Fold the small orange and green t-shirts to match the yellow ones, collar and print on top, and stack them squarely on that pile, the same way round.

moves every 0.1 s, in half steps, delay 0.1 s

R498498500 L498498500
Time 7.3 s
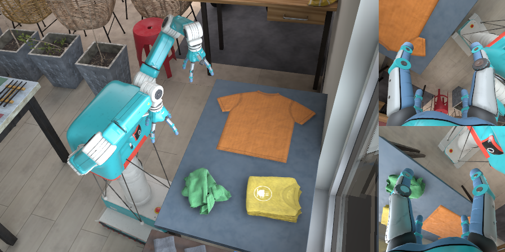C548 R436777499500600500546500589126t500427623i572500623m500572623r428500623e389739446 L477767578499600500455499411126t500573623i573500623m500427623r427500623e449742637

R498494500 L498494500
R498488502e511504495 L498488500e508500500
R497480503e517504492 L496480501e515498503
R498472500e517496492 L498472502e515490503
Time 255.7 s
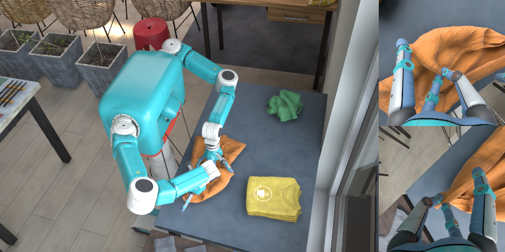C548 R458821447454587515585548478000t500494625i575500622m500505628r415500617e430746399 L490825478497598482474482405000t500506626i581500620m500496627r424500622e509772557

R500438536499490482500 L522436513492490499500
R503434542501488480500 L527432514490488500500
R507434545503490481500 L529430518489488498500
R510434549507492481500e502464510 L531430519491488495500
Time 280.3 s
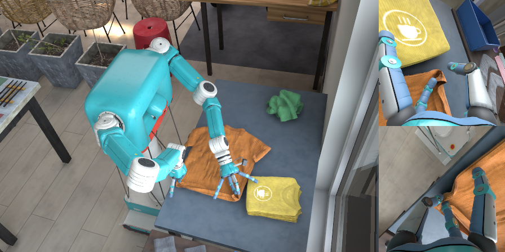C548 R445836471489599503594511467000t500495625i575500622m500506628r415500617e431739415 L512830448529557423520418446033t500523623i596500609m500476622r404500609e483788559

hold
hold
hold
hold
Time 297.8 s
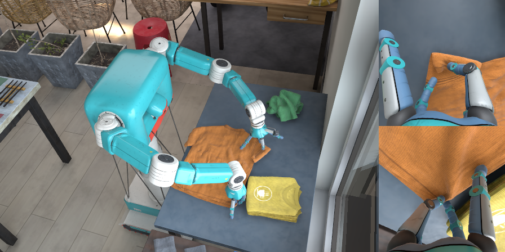C548 R508837440500600500594500467000t500499624i580500620m500511627r425500622e445750426 L546831512514598489508488401032t500523623i596500609m500477623r405500610e502773580

L502498502508534499500
L500498500506530499500
L500500500504524499500
L500504502504518499500
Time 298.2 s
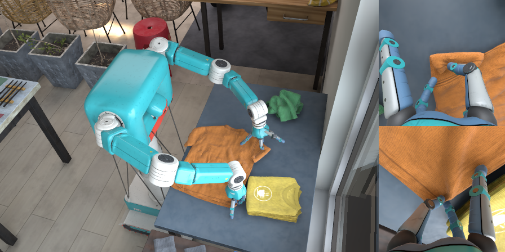C548 R508837440500600500594500467000t500499624i580500620m500511627r425500622e445750426 L546831512511599491484493402032t500523623i596500609m500477623r405500610e502772578

L500510502502514502500
L500514500502512502500
L500516500500510500500
L500512500500508500500
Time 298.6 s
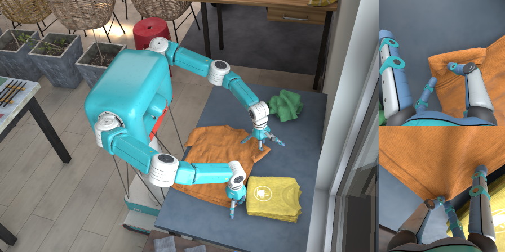C548 R508837440500600500594500467000t500499624i580500620m500511627r425500622e445750426 L546834512509599492472495404032t500523623i596500609m500477623r405500610e501773576

L500510502502506500500
L500506500502504500500
L498504500500504500500
hold
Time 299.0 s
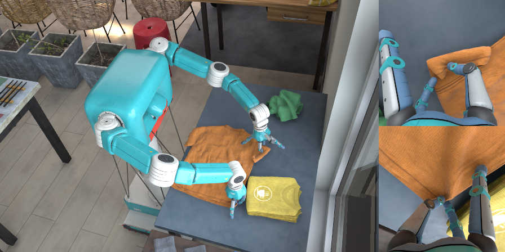C548 R508837440500600500594500467000t500499624i580500620m500511627r425500622e445750426 L547837512509599492468495405032t500523623i596500609m500477623r405500610e500774574

hold
hold
Lt500496500m500504500
Lt500495500m500506500
Lt500495500
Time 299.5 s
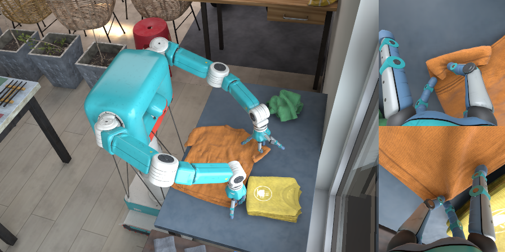C548 R508837440500600500594500467000t500499624i581500620m500511627r425500622e445750426 L547837512508599492467495406031t500522623i596500609m500478624r405500610e500774574

Lt500495500m500506500
Lt500495500m500506500
Lt500495500m500506500
Lt500495500m500506500
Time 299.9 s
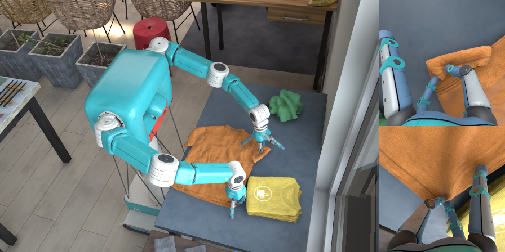C548 R508837440500600500594500467000t500499624i581500620m500511627r425500622e445750426 L547837512509599492467495406018t500516623i596500609m500484624r405500610e500774574

Lt500495500m500507500
Lt500495500m500507499
Lt500494500m500507499
Lt500494500m500508501r499500499
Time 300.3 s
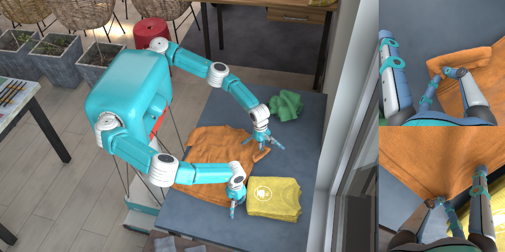C548 R508837440500600500594500467000t500499624i581500620m500511627r425500622e445750426 L547837512509599492467495406005t500510623i596500609m500491624r405500610e500774574

Lt500494499
Lt500493499m500509500
Lt500492499
Lt500485491i499500500m500524487r499500499
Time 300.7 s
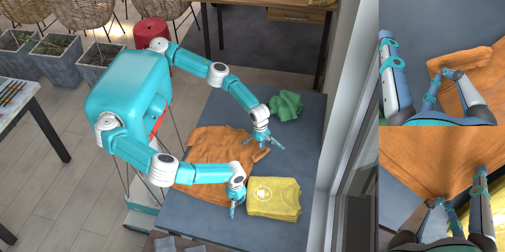C548 R508837440500600500594500467000t500499624i581500620m500511627r425500622e445750426 L547837512509599492467495406000t500507625i596500609m500494627r406500610e500774574

L498498500t500473479i497500502m500543468r501500501
Lt500465467i495500504m500553446r504500503
L498498498i495500504r506500504
Lt500467470i495500504r506500504
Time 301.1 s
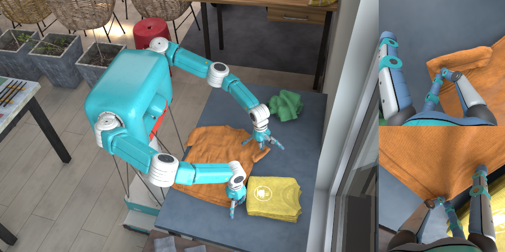C548 R508837440500600500594500467000t500499624i581500620m500511627r425500622e445750426 L547837512509599492467495406000t500505624i593500611m500496627r407500612e500774574

L498496498i495500504r506500504
L500498498i494500504r506500504
Li494500504r506500503
L498498498i494500504r506500503
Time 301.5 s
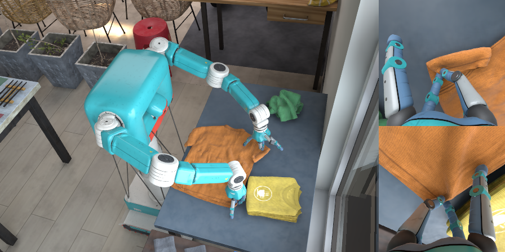C548 R508837440500600500594500467000t500499624i581500620m500511627r425500622e445750426 L547837512508599492467495406000t500504624i587500616m500496627r415500617e499774573

Li494500503r506500503
L498498498i495500503r505500503
hold
L498498500500500498500i496500502r505500502
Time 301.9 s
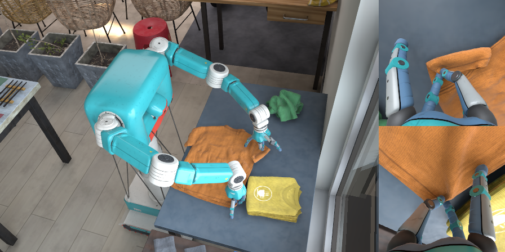C548 R508837440500600500594500467000t500499624i581500620m500511627r425500622e445750426 L546837511508599492467495406000t500504624i580500620m500496627r420500620e499774573

Li498500501r504500502
hold
L500498500i499500500
hold
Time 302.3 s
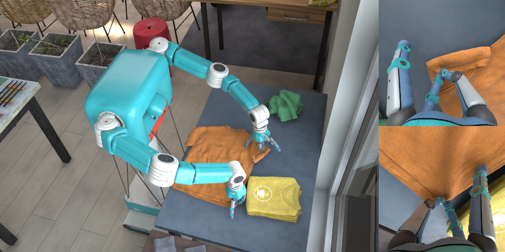C548 R508837440500600500594500467000t500499624i581500620m500511627r425500622e445750426 L546837511509599492467495406000t500504624i578500621m500496627r421500620e499774573

Li499500500
Li499500500
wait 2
L502492500497500496500
L504486499497500494500
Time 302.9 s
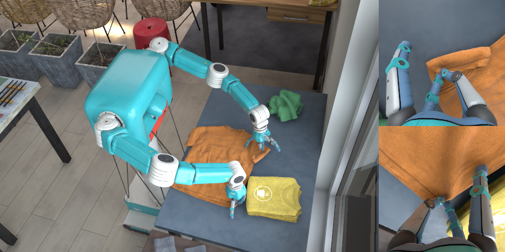C548 R508837440500600500594500467000t500499624i581500620m500511627r425500622e445750426 L546837511509599492467495406000t500504624i575500622m500496627r421500620e499774573

L506480499497500492500
L505476495494500491500
L505474495494498491500
L506474497496498490500
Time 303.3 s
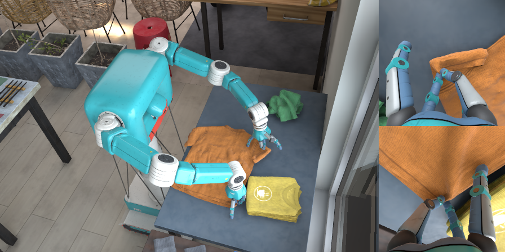C548 R508837440500600500594500467000t500499624i581500620m500511627r425500622e445750426 L548833510515598488467494406000t500504624i575500622m500496627r424500622e501773576

L506476497496500490500
L506482499497500492500
L502490500
L500494500e496510501
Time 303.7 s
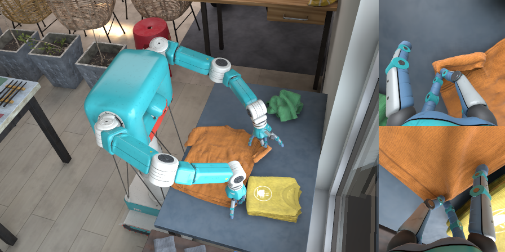C548 R508837440500600500594500467000t500499624i581500620m500511627r425500622e445750426 L550830510520597486467494406000t500504624i575500622m500496627r424500622e502771579

Le498508498
hold
hold
hold
